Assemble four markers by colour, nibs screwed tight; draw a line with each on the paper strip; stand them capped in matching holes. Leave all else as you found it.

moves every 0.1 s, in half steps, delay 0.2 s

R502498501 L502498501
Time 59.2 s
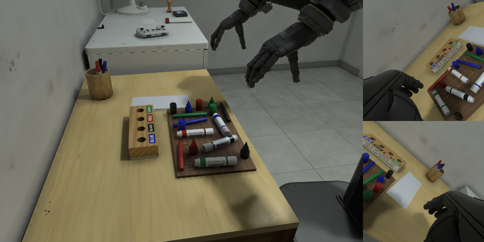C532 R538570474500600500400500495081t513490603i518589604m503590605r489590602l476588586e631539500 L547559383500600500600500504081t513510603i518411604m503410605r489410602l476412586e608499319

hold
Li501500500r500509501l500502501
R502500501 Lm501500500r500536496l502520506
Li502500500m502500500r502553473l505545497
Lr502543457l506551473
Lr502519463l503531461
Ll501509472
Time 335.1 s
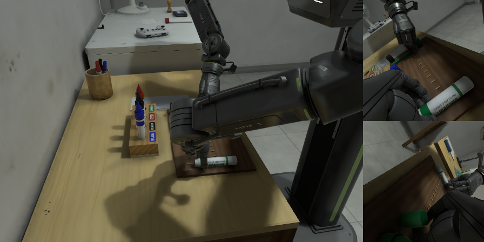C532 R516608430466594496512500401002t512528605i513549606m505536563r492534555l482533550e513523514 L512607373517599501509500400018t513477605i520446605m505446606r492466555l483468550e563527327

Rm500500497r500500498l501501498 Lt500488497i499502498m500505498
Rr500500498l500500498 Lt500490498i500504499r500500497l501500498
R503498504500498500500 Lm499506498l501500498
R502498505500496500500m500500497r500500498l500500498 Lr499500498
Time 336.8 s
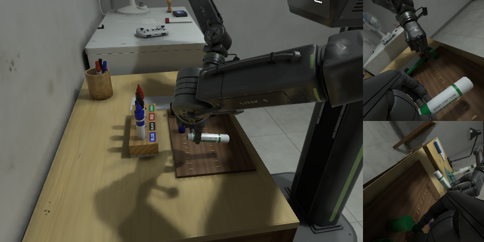C532 R517598431469594489504489401002t513528605i514549606m505538553r492535547l482535543e515522522 L506592382499599510510510401016t513475605i520446605m505447605r492465548l482466543e566522323

R488440519459534484500 L462474566505488552500e480492508
R486450515467528485500 L468482553500488543500e469482511
R486454513469526486500 L472484551499490538500e475500514
R485452512467526485500 L475482557498490539500e496552521
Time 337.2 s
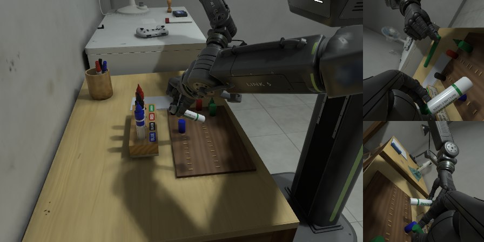C532 R517584433474591468476462411002t513528605i514549606m505538553r491536547l482535543e528528539 L496584397460590516512522403016t513475605i520446605m505447605r492464547l482466543e567522323

R476444517463530481500 L468482567491488547500e521618538
R465434520457534478500 L458482568485480555500e532658564
R454426524453538474500 L449484568478472561500e534670592
R434418527443544466500 L440488573468464567500e530674630
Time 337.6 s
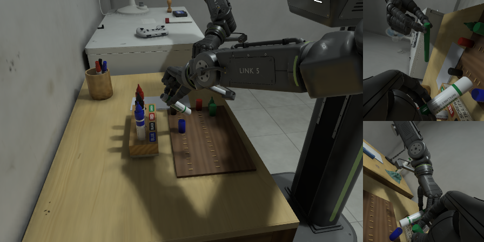C532 R514575435477586455458449424002t513528605i514549606m505538553r491536547l482535543e535531545 L490581407440579511512523403016t513475605i520446605m505447605r492464547l482466543e565529326

R414412532434550457500 L435492579459456571500e525664666
R392412535431554451500 L437502575456456565500e520634676
R381422536428554447500 L444508566460462551500
R376440531430556444500 L459514549472474533500
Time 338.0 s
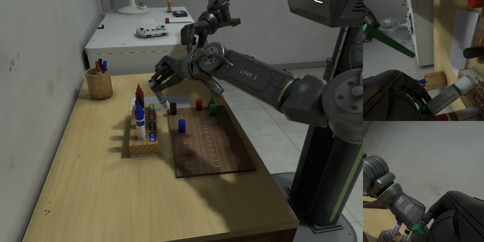C532 R504561438479574436433441455002t513528605i514549606m506538553r491536547l482535543e542532550 L480579420415552488521513403016t513475605i520446605m505447605r492464547l482466543e568557345

R378458523432556440500 L472516533484486519500
R391482516437554439500e475536460 L485512517
R406500508445550440500 L495506506496498503500
R431512503458542451500
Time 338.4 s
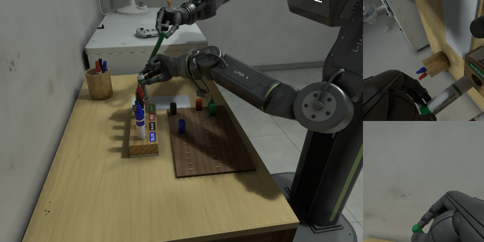C532 R483550444476551417409459502002t513528605i514549606m505538553r491536547l482535543e543535549 L471579428410527466536502407016t513475605i520446605m505447605r492464547l482466543e569569367

R455514500472532463500
R477510497484518478500
hold
hold
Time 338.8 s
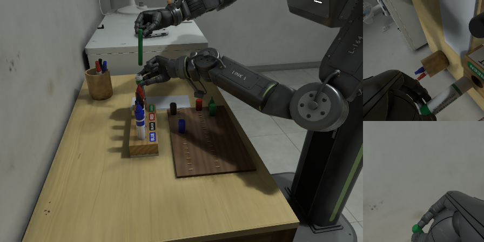C532 R470550445467536412406493532002t513528605i514549606m505538553r491536547l482535543e539541542 L470580429410526465537501407016t513475605i520446605m505447605r492464547l482466543e569569369

hold
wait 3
L502498496
R504498497 L503498495
hold
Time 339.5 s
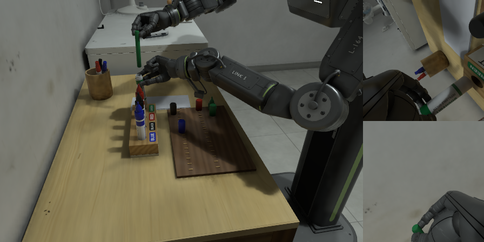C532 R468551445466534413407498536002t513528605i514549606m506538553r491536547l482535543e539542541 L470580429410526465537501407016t513475605i520446605m505447605r492464547l482466543e569569369

hold
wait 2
L501502498496500503500
L500506500493500505500
L500510500489500508500
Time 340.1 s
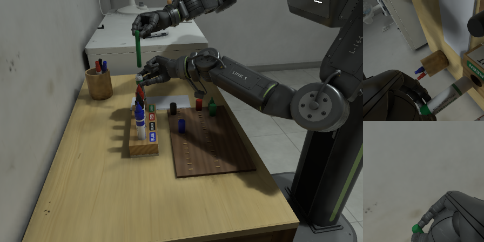C532 R468551444466534413407498536002t513528605i514549606m505538553r491536547l482535543e539542541 L470580429410526465537501407016t513475605i520446605m505447605r492464547l482466543e569569369

L502510501489500508500
hold
L503502499
L503500499499500502500
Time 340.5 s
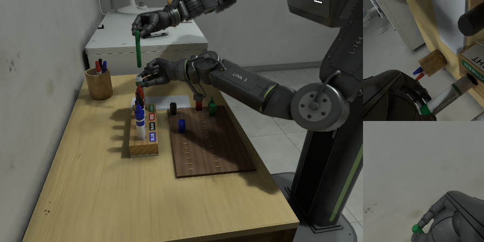C532 R468551444466534413407498536002t513528605i514549606m505538553r491536547l482535543e539542541 L470582429409521463537497407016t513475605i520446605m505447605r492464547l482466543e570570370

hold
hold
hold
hold
